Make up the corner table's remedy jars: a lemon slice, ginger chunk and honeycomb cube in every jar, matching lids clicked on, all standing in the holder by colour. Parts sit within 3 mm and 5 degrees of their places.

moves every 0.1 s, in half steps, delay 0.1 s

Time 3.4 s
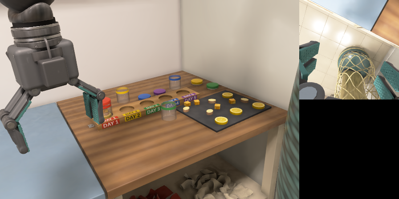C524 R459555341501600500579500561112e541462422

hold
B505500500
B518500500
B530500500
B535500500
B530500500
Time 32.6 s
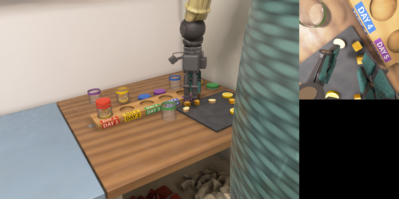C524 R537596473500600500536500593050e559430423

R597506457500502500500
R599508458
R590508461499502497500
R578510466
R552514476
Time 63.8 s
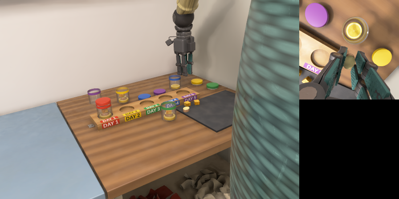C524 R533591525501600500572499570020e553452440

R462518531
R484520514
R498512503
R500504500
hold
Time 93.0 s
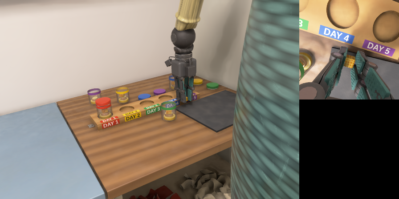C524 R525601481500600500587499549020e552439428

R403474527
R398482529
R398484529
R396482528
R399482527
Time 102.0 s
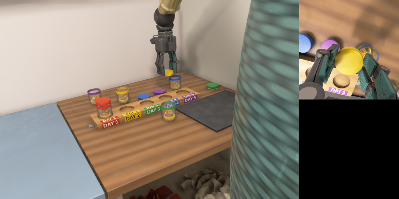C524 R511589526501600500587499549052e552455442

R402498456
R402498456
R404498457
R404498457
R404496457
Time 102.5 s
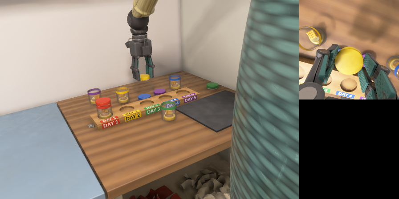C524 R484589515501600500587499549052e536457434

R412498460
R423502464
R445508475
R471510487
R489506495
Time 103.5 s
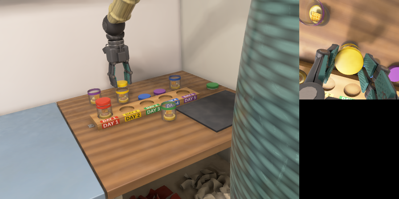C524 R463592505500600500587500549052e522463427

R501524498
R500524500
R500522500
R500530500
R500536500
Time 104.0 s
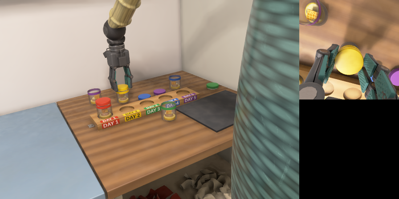C524 R463595505500600501587500549052e521466428

R500538500
R500536500
R500526500
R500514500
R500502500
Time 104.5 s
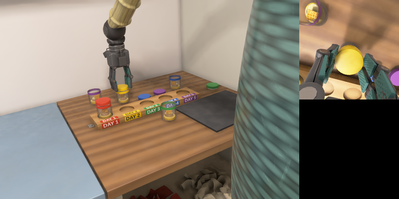C524 R463595505500600500587500549052e521466428

R500492500
R500490500
hold
R501496498
hold
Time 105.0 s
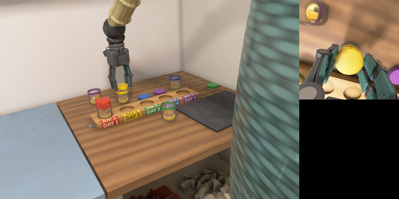C524 R463594505500600500587500549052e522465428

R500498500
R500494500
R500490500
R500488500
R500492500
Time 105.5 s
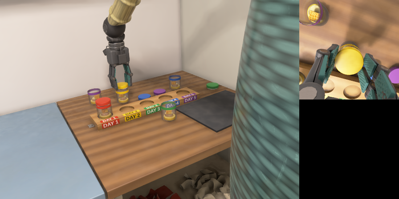C524 R464593506500600500587500549052e522464428

R499504497
R499516497
R500522500
R500524500
R500524500
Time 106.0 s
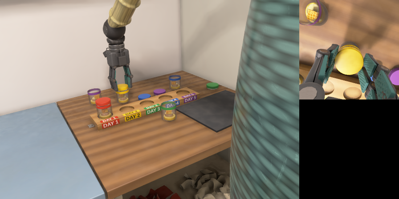C524 R463595505500600500587500549052e521465428

R500530500
R500538500
R500544500
R500546500
R500544500
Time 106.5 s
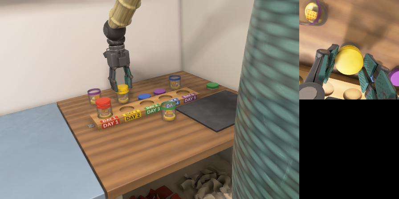C524 R463596505500600501587499549052e521466429

R500538500
R500530500
R500516500
R500504500
R500494500
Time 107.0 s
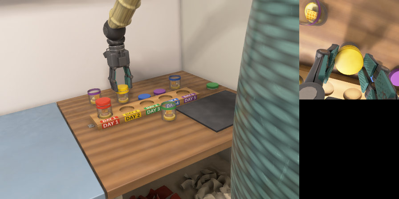C524 R463596505500600500587499549052e521466428

R500488500
hold
R501492498
hold
hold
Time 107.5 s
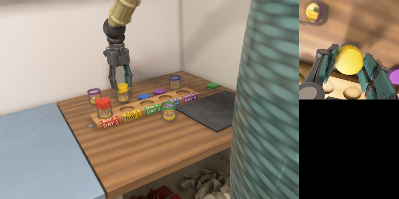C524 R464594505500600500587500549052e522464428

R498490499
R500478496
R502464485
R506458471
R511466448
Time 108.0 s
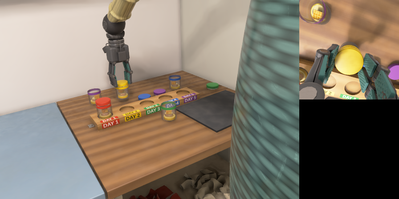C524 R464589503500600500587500549052e523461426

R515482427e499448452
R517490414
R518492410
R517496414
R516502428
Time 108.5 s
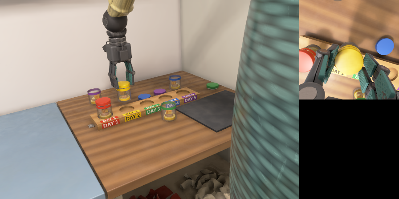C524 R468585483500600501587500549052e523447414

R510506452
R505510473
R502506489
hold
hold
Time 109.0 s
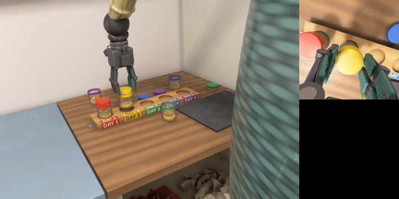C524 R470586473500600500587500549052e523442408

hold
R500506500
R500512500
R500518500
R500520500
R500518500
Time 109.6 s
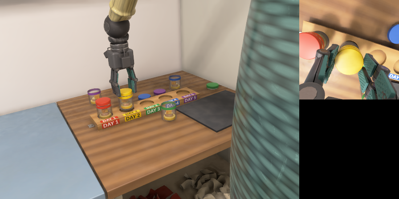C524 R470589474500600500587500549052e523443409

R499512497
R499506497
hold
hold
hold
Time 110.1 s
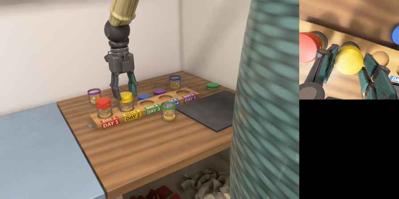C524 R470592473500600500587500549052e522445410

hold
R500500500500500500514
hold
hold
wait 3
R500488500
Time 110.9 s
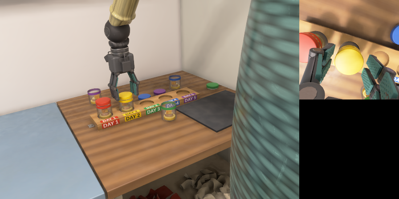C524 R470592473500600500587500549066e522445410

R503476502
R518468509
R538470519
R561480535
R579494547
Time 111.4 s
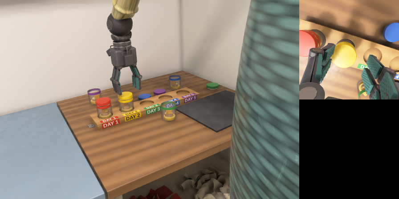C524 R474586475500600500587499549066e526441410

R591506551
R592510552500500500504
R592512552
R593514550
R593516550
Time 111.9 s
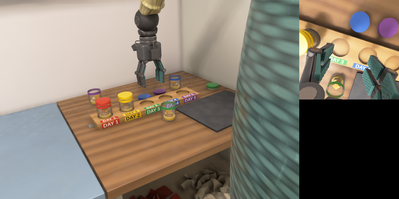C524 R498587489500600500587500549070e541439421

R591516551
R591516551
R591516551501500498505
R591516551
R591514551
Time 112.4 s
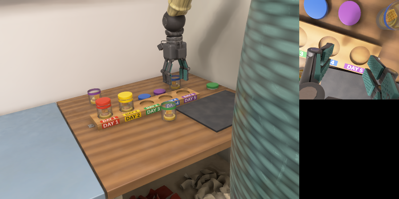C524 R523591503500600500587500549071e556441433

R592514552
R592514549
R591516551
R589516550
R584518547
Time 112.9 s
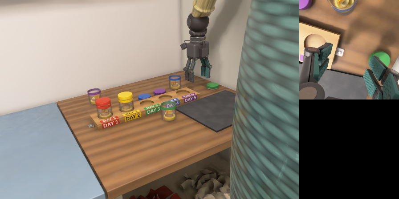C524 R548596517500600500587500549075e573446443

R572518540
R550518526
R527516514
R507508504
hold
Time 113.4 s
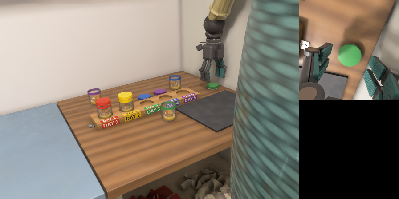C524 R565601526500600500587500549075e583452449

hold
R500506500500500500497
R500516500499500502493
R500528500
R500532500
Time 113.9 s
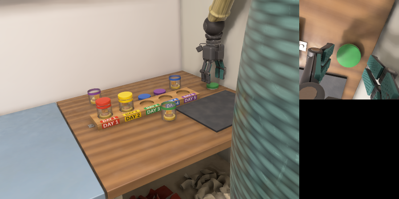C524 R565603526501600500587499549068e583453450

R498526499
R497516498
hold
hold
R500500500500500500478
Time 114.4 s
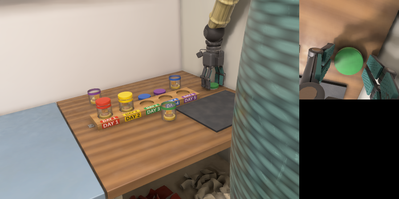C524 R565609527500600500587500549068e583457453

hold
hold
R499498497
hold
hold
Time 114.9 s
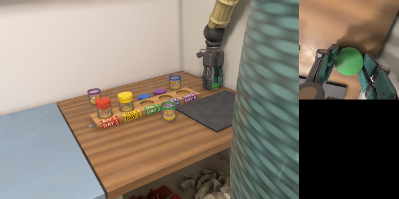C524 R565609527500600500587500549052e583457453

R498498499502500501490
hold
R500498500
hold
hold
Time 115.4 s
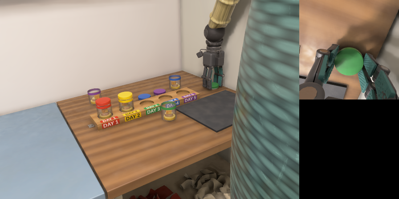C524 R565609527500600500587500549052e583457453

hold
R498488496
R495474492
R481460477
R465454457
R450460436499500497500
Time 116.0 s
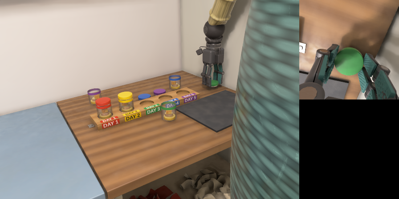C524 R564605526499600500587500549052e583453450

R438472422
R433480419
R434482420
R435482418
R434482420
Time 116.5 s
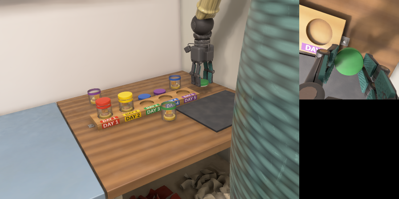C524 R547597505501600501587499549052e570441438

R433482419
R433482419
R434480420
R434482420
R434484420
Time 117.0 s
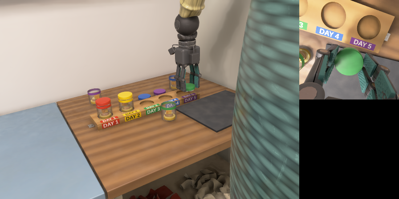C524 R529592483501600501587499549052e557432424

R435488418
R438492425
R447496434
R465504455
R478508475
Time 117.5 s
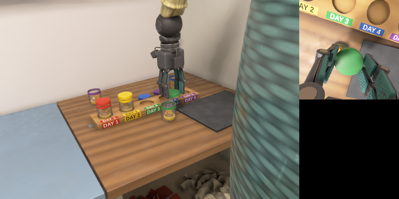C524 R513589462501600501587499549052e545427409

R492506490
hold
R500500500
hold
hold
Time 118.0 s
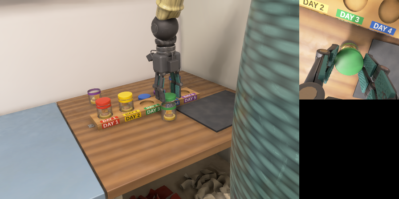C524 R510590459501600500587499549052e543428408

hold
hold
R500500500
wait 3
R498510499
R498522499
R500528500
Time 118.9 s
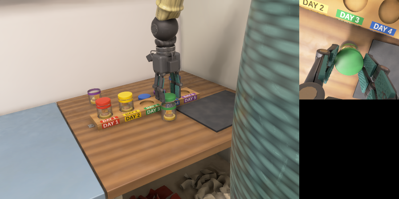C524 R510591459501600500587499549052e542429409

R500526500
R500524500
R500526500
R500534500
R500540500500500500500
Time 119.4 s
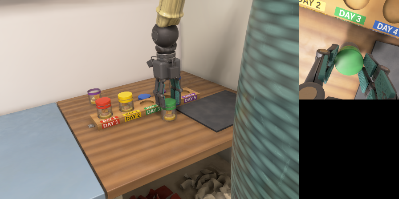C524 R510596459500600500587500549052e541432412

R500542500
hold
R500536500
R500528500
R500514500
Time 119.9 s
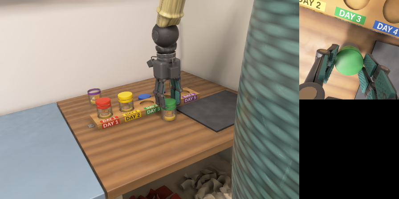C524 R510596459500600500587500549052e541432413

R500502500
R500492500
R500486500
hold
hold
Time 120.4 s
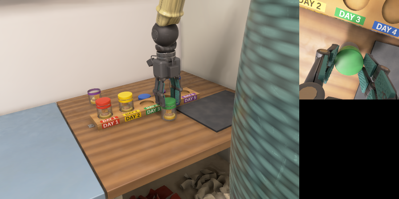C524 R510594459500600500587500549052e542431411

hold
R497486501
R494472506
R479462522e498490485
R464460543
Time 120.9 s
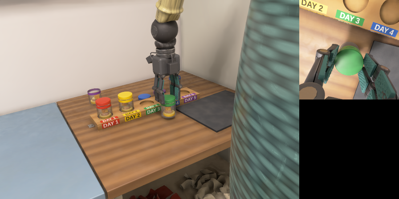C524 R509591460500600500587500549052e543429410

R447472564
R438486577
R438494577
R444498569
R462504547
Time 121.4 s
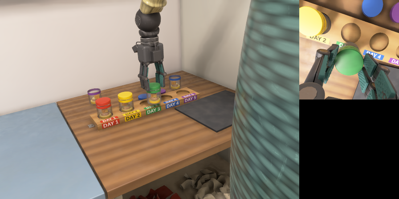C524 R496585477501600499587500549052e538434413

R479508527
R491506511
hold
R501500498
hold
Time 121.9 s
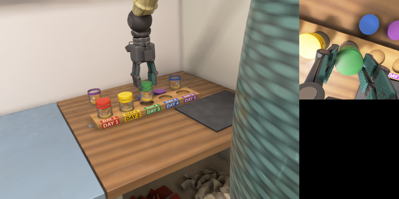C524 R490586484500600500587500549052e535439416

hold
R501506498
R501512498
R501516498
R500518500
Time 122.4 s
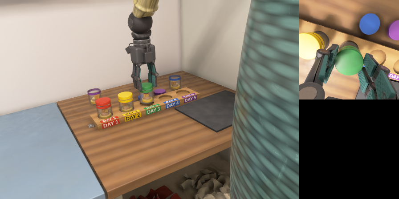C524 R490588484500600500587500549052e534440417

R500518500
R500512500
hold
R499500497
hold
